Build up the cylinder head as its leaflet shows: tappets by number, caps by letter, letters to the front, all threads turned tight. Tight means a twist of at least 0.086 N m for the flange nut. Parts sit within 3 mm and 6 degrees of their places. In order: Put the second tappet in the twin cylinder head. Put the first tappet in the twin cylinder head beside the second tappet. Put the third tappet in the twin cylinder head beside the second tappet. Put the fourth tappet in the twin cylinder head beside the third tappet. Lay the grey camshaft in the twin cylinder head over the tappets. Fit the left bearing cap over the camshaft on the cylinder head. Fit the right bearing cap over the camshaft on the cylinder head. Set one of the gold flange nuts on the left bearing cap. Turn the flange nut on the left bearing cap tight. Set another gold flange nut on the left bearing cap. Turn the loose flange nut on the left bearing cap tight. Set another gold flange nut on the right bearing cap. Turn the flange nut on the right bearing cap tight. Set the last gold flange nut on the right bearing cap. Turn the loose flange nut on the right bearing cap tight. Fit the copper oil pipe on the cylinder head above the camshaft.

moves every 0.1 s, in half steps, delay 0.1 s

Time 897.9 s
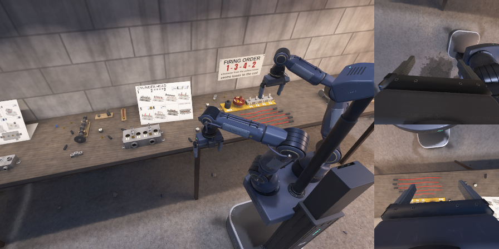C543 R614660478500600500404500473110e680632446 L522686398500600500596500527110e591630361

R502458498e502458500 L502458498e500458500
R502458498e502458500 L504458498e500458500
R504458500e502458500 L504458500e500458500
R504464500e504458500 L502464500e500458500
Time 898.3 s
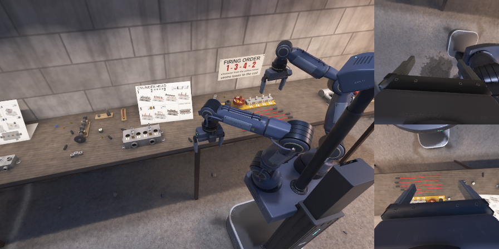C543 R614651478500600500404500473110e680623446 L522677398500600500596500527110e591621361

R502476498e506462499 L502476498e500464500
hold
L502498498
hold
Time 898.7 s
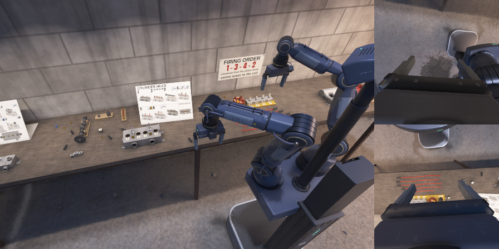C543 R614647478500600500404500473110e681615446 L522674398500600500596500526110e591614361

hold
hold
B501501500
B508504499
B520509498
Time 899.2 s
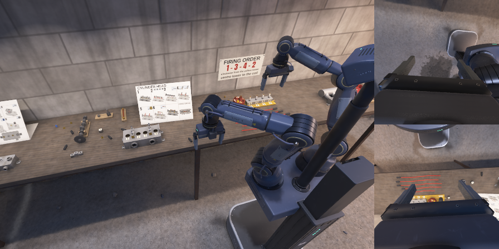C543 R614647478500600500404500473110e680616446 L522674398500600500596500527110e591615361

B532514497
B543518496
B550522494
B555524494
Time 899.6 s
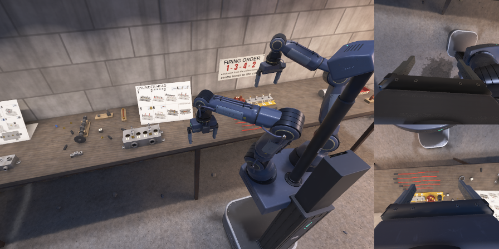C543 R607647488500600500403500474110e672616456 L513673409500600500597500526110e582615372

B558526494
B558525494
B555524494
B547520495
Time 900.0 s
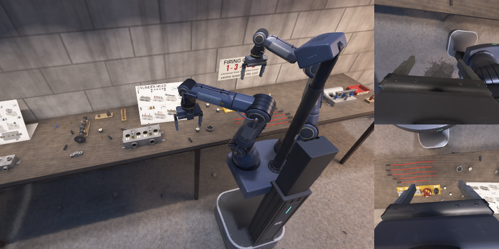C543 R592647510500600500403500476110e657616476 L497674433500600500597500524110e565615394

B537516496
B527512497
B514507499
hold
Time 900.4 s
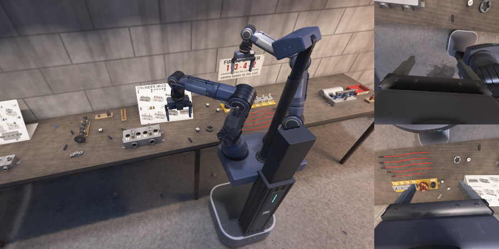C543 R581647525500600500403500477110e647615490 L486674449500600500597500523110e554615409

hold
hold
hold
hold
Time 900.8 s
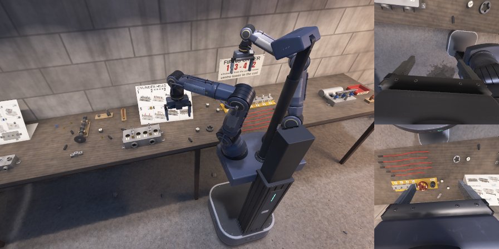C543 R581646525500600500403500477110e646616491 L485673449500600500597500523110e553615410

hold
hold
R500512504500498500460
R494532513500496500460
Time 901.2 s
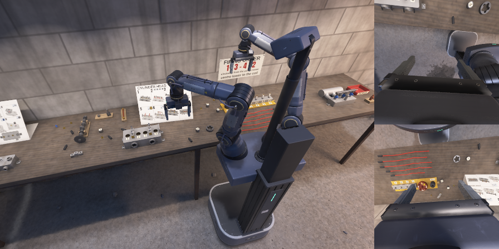C543 R581647526500600500403500477110e645616492 L485674450500600500597500523110e553615410

R489560529500494500460
R483584542500492500500
R478604550500490500500
R476610552502490502460
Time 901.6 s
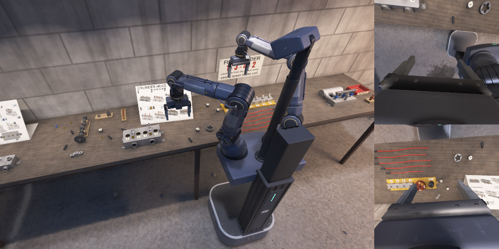C543 R578659532501600500404501473097e644617495 L485673450500600500597500523110e553615410

R476612554502490502467
R476612554500488502500
R475616556500488500500
R475614556502488500500
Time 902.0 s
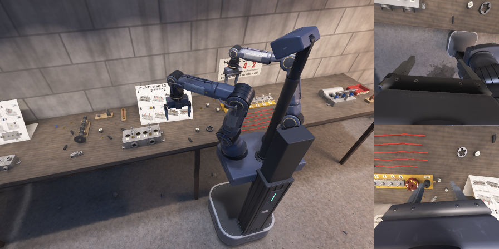C543 R572683543500600500406500465059e639622503 L485673450500600500597500523110e553615410

R476612554502488500500
R476612554502490502500
R476614554500490502500
R476610554502490502500
